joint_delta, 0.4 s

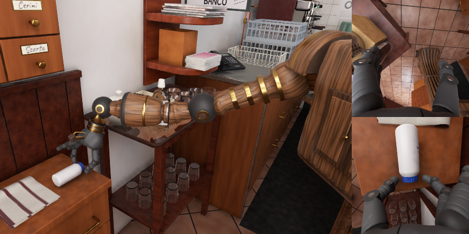R joints 54 21 33 25 -70 22, 774 -453 34, 39 10 -92, 69 -69 22, 51, tips 0 -35 145, 23 103 129, 0 34 147, -23 100 131. L joints -13 140 122 -51 55 -65, 435 370 294, 0 0 -100, 0 -100 0, 126, tips 0 76 145, 23 -74 147, 0 -74 147, -23 -74 147. Torso joints 719. Camera 629 377 603, -21 -88 -42, -98 21 6

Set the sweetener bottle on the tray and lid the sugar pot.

R503499490500506497490t500505500i500500500m500495500r500502498
